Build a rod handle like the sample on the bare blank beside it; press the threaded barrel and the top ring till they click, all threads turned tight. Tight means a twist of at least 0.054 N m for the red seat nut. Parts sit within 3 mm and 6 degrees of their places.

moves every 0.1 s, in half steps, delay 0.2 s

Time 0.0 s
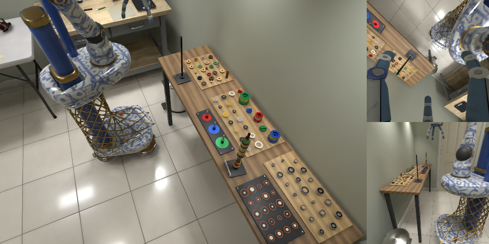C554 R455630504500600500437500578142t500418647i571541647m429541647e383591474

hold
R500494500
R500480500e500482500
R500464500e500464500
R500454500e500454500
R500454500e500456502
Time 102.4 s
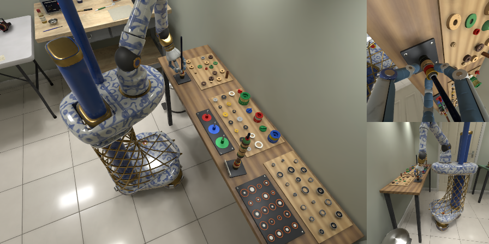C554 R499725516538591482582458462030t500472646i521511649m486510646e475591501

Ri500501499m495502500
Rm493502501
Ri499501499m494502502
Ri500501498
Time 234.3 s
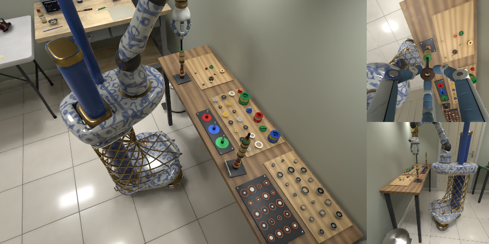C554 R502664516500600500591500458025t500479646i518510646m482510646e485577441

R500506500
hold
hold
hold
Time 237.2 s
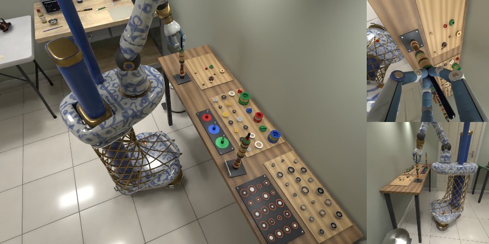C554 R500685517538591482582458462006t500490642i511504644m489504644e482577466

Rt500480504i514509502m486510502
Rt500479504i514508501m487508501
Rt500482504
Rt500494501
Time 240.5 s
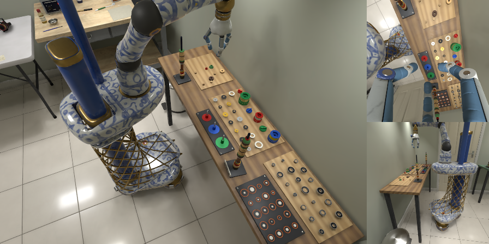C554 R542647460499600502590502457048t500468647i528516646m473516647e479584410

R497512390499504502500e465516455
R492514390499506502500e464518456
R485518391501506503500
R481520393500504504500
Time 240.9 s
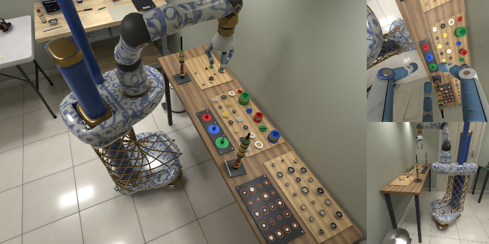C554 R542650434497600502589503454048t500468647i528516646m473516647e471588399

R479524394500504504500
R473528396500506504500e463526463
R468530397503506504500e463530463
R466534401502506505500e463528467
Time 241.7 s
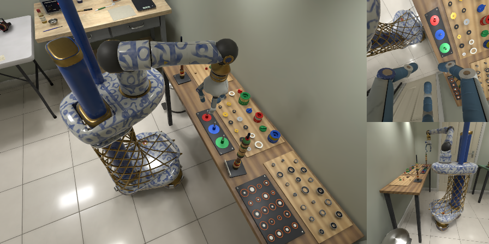C554 R530662390491599506584511447048t500468647i528516646m472516647e455598383

R449558421503506508500
R448562427504506509500
R447568434506506510500e476540476
R447574438506506510500e479544475
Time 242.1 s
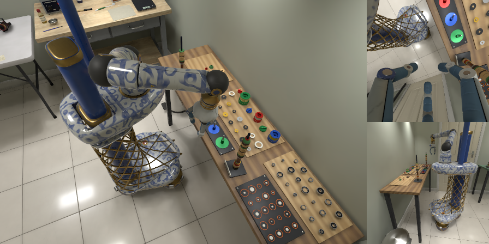C554 R519674372486599510581517444048t500468647i528516646m472516647e448605377

R446582447506504510500e481546476
R446586456505504512500e484548478
R448590466507504513500e488550480
R450594474509504514500e494552481
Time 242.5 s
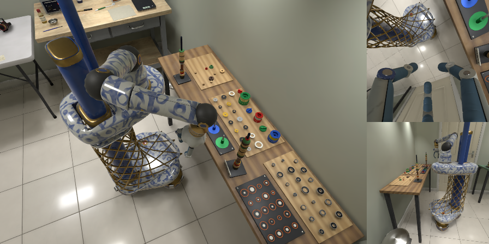C554 R509688361481597515578525442048t500468647i528516646m472516647e443615372

R454598485509504514500e499556481
R460602495509504514500e502560483
R464604504510504512500e506562485
R468604510509502514500e514564487
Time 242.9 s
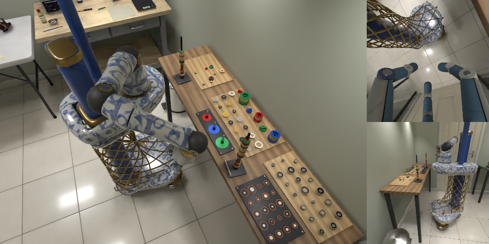C554 R496711355471593524572537442048t500468647i528516646m472516647e442626368

R472604519510502515500e519566490
R478604525510502515500e524570492
R482598529511502513500
R487590529510500512500
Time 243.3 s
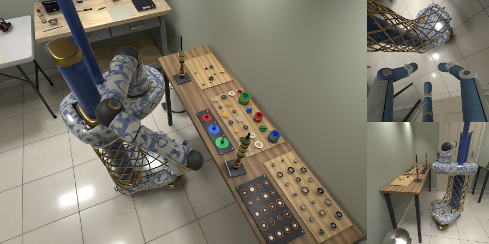C554 R490733358462587532567549444048t500468647i528516646m472516647e445640365

R492576528506500510500e526558502
R496562525505500507500e523552503
R498546521505500507500e515540506
R499532515504500505500
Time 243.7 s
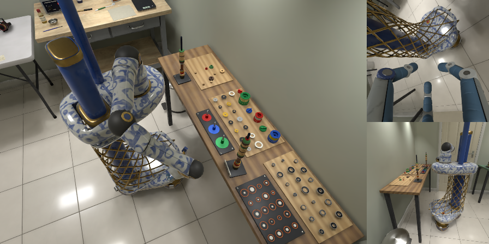C554 R487751365455581538562559448048t500468647i528516646m472516647e451654365

R501516507
R501504503
hold
hold
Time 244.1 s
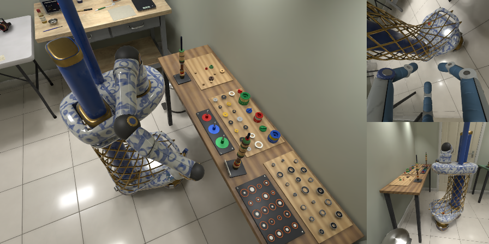C554 R487757367453579540560562449048t500468647i528516646m472516647e454661365

hold
R500500500
R500506500
R500516500e500516500
R500526500e500528500
R500536500e500536500
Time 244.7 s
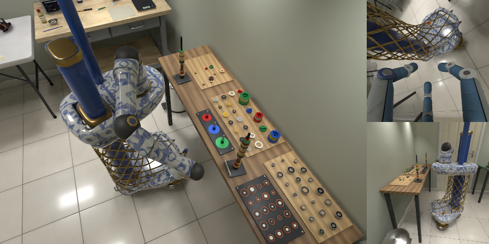C554 R487757367453579540560562449048t500468647i528516646m472516647e454661365

R500544500e504542500
R500550500e502548501
R500546500e502546501
R500540500e502538501
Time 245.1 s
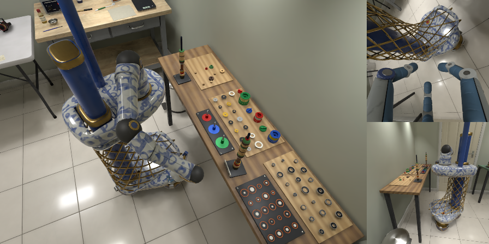C554 R487765367453579540560562449048t500468647i528516646m472516647e454669366

R499532502e501530498
R499538502e498538499
R500542500e500544500
R500538500e500540500
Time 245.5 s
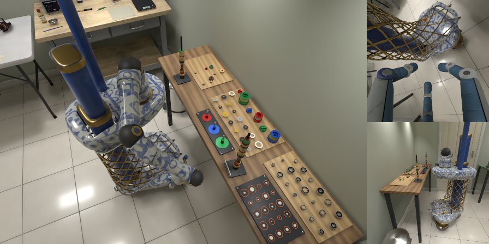C554 R487773367453579540560562449048t500468647i528516646m472516647e455677366

R500534500e500536500
R500532500e500534500
R500530500e498532499
R500536500e500536500
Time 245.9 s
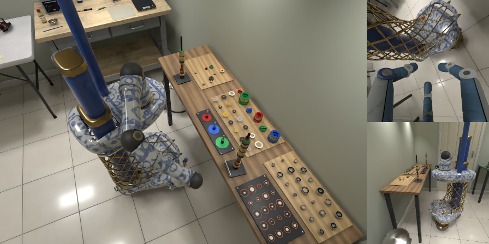C554 R487782367453579540560562449048t500468647i528516646m472516647e454685366

R500538500e500538500
R500538500e503540499
R500538500e500540500
R500536500e500536500
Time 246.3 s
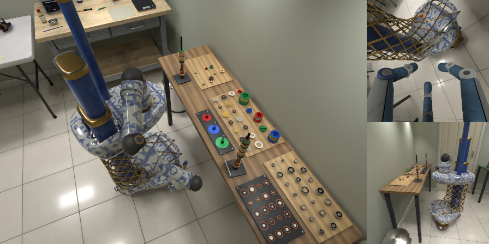C554 R487789367453579540560562449048t500468647i528516646m472516647e454693366

R500534500e500534500
R500532500e498534499
R500536500e500538500
R500534500e500534500
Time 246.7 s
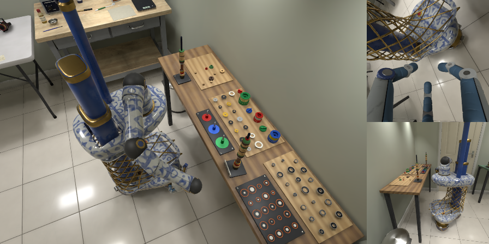C554 R487797367453579540560562449048t500468647i528516646m472516647e454701366

R500532500e500532500
R499526502e496530498
R499516502e496522498
hold
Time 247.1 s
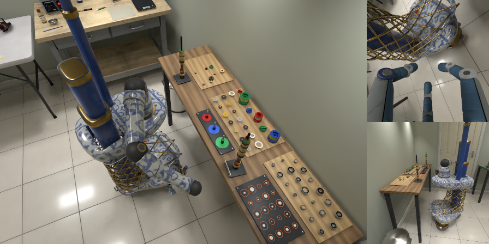C554 R487804367453579540560562449048t500468647i528516646m472516647e454708366

R501500498
hold
hold
hold
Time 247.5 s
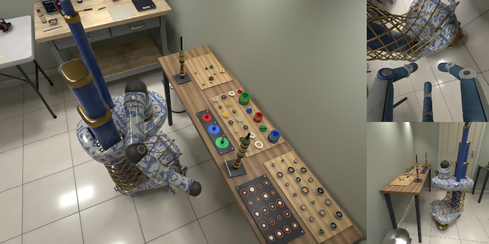C554 R487806367453579540560562449048t500468647i528516646m472516647e454711365

R500506500e503506499
R500518500e503518499
R500530500e500532500
R500542500e502540501
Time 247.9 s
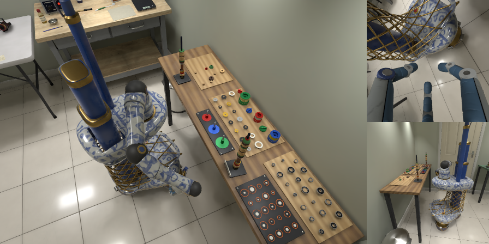C554 R487808367453579540560562449048t500468647i528516646m472516647e454711365

R500548500e504544500
R500548500e502546501
R500540500e500542500
R500538500e500538500
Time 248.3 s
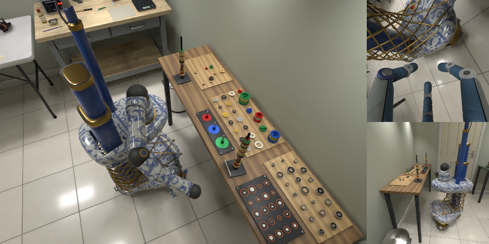C554 R487817367453579540560562449048t500468647i528516646m472516647e454719366

R499540502e500538500
R499538502e500538500
R500534500e500536500
R500532500e500534500
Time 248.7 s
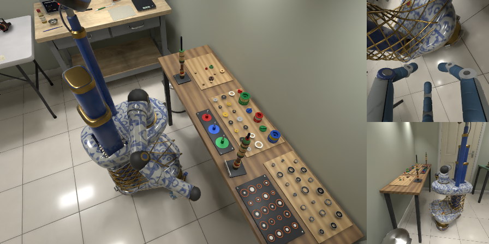C554 R487825367453579540560562449048t500468647i528516646m472516647e454728366

R500530500e500530500
R500528500e501528498
R500536500e501536498
R500542500e500546500
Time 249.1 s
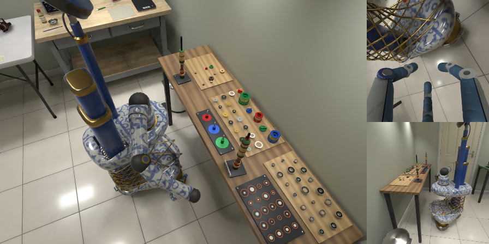C554 R487832367453579540560562449048t500468647i528516646m472516647e454735366

R500538500e500540500
R500526500e496530498
Re496516498
hold
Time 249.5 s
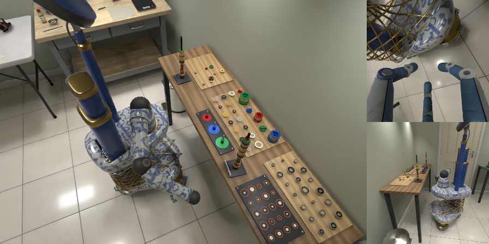C554 R487839367453579540560562449048t500468647i528516646m472516647e454743366

hold
hold
hold
Rt500492500i497498501m495503500
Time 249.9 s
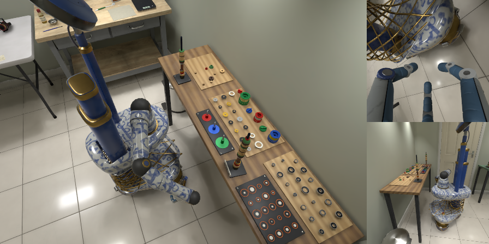C554 R487840367453579540560562449048t500468647i528516646m472516647e454745365

Rt500490501m493504501
Rt500490501m493504501
Rt500490501i497498501m493504501
Rt500490500i497498501m493504501
Rt500490500i497498501m493504501
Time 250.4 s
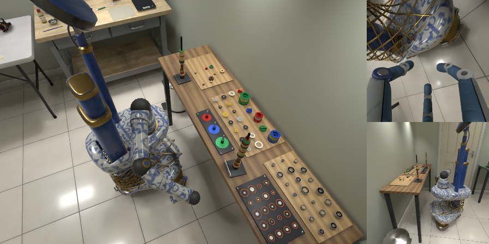C554 R487841367453579540560562449057t500459647i525515647m467519647e454745365

Rt500490500i497498501m493504501
Rt500491499i497498501m493505500
Ri497498501m493505500
Ri497498500m493504499
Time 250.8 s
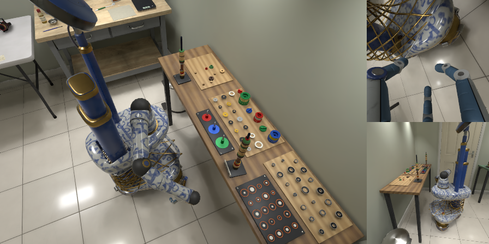C554 R487841367453579540560562449070t500445648i522513649m458524649e454745365

Ri496498500m492504500
Ri495497499m492504499
Ri495497499m493504499
R499500502501504503500i495497499m493504499
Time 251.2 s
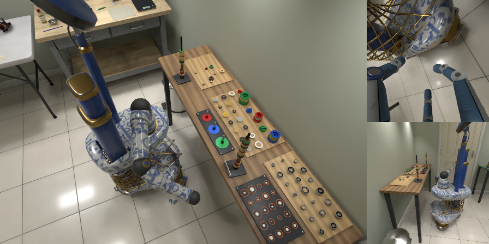C554 R487841367453579540560562449077t500440647i518510649m449529648e454745365

R499500502503510504500i495497498m493504498
R497502501504516505500i495497498m493504498
R496502503506520505500i496498499m493504498
R495502504510526507500m493504498
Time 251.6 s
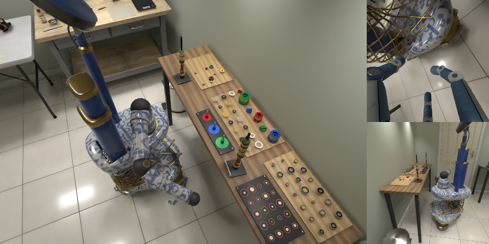C554 R487841368454577543557563447079t500440647i512507648m441534647e454745366

R495502504510530507500m493504498
R494504503511532508500m493504497e489530503
R493506505511532508500m493504497
R492506507511532508500m493504497
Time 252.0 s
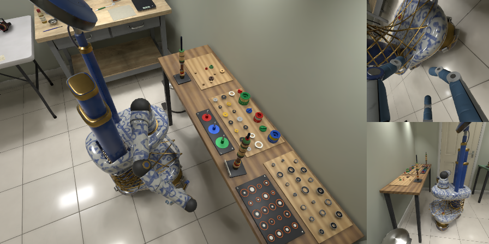C554 R486841369460572557542569442083t500440647i509505647m432539644e453749366

R494506508511534510500m493504497
R494508508512534511500m493504496
R494510508511534508500m493504496e491516504
R492510507511534508500m493504496
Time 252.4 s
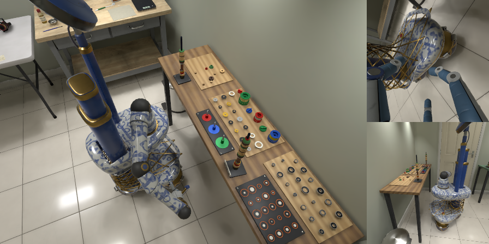C554 R485842371471564571522577440089t500440647i509505647m424544641e451754367

R492510507511534510500m494504496
R493512510511532510500m495503497
R493512510511532508500m496502498e481516506
R492514511511534508500e480514503
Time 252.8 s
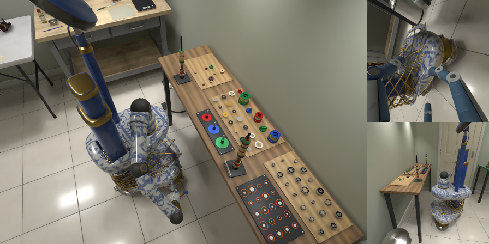C554 R483844373486556581502582443095t500440647i509505647m417548636e448759368

R493514510511534510500m497502499e478514504
R494514512511534508500m497502498e478514502
R494516512511534508500m497502498
R492516511511534508500m497502498
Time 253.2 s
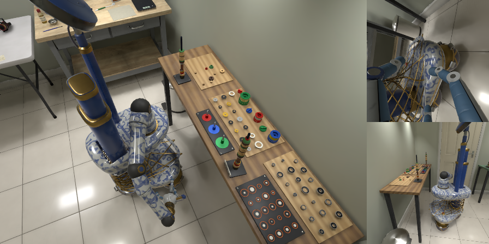C554 R483847375503549587484586452098t500440647i509505647m412551634e444762369

R491518513511534510500m497502498e468512506
R493518514511532510500m497502498e472508506
R494516512510528507500m497502498e475506505
R494514511508524506500m497501498e480502503
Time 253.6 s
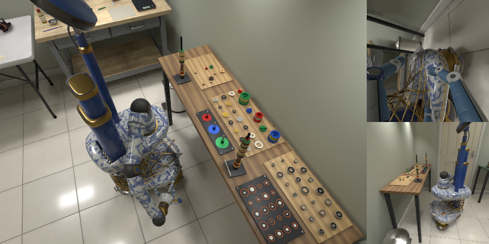C554 R481850378522542588467588466101t500440647i509505647m408553632e438765370

R495512509506520505500m497502497e486498502
R496510507504516505500m497502497e491498500
R497508505504512502500e493498501
R498502504502506501500
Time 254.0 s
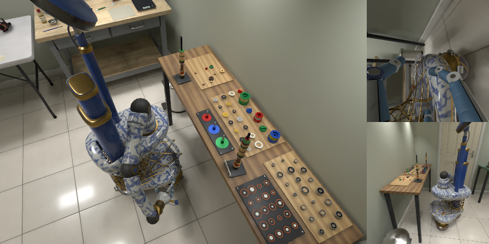C554 R481853380534539586459588476104t500440647i509505647m405555629e434766371

hold
hold
hold
hold
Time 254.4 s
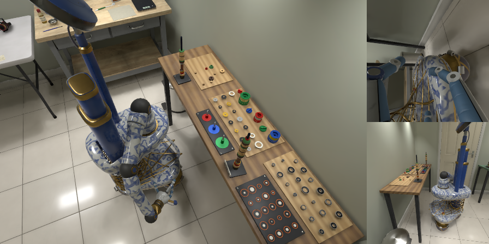C554 R481854381538538584457588480106t500440647i509505647m403556627e433765371

R496498503501496498500
R494496508505490496500
R491494513507486495500
R487492516508484493500
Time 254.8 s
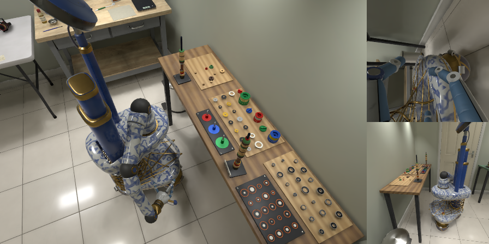C554 R480854381537537585458589479106t500440647i509505647m403557627e433766371

R485490519510482489500
R483490523513478489500
R483490523513478489500
R483488523512478490500e532512503
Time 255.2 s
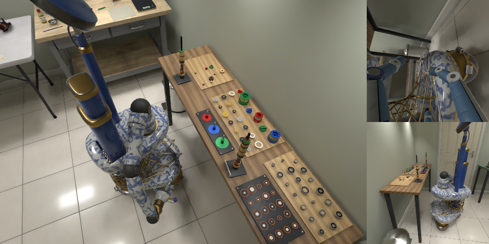C554 R477852385528529591467592481106t500440647i509505647m403557627e436768372

R483488523510476489500
R483490525510478489500
R478498529508486493500
R473508534
